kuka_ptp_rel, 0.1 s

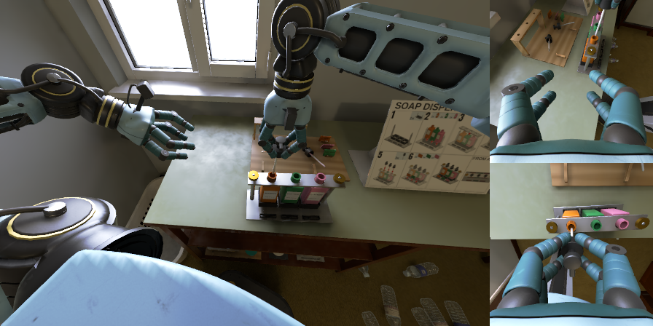R joints 116 0 -90 78 -64 95 -32, 397 85 262, -1 0 -100, 37 -93 0, 4, tips 20 -7 130, 19 13 130, -19 13 131, -19 -11 130. L joints 60 137 -57 139 -23 50 -155, 329 301 251, 48 -60 -64, -78 -63 0, 50, tips 19 33 131, 19 -33 131, -19 -33 131, -19 33 131. Torso joints 597. Base. Camera 121 36 533, 57 28 -77, 44 -90 0

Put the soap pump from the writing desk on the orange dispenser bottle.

R: PTP_REL {A1 -0.36, A2 0.19, A3 -0.29, A4 0.73, A5 -0.56, A6 -0.75, A7 -0.04}
R: GRIP(0.0)
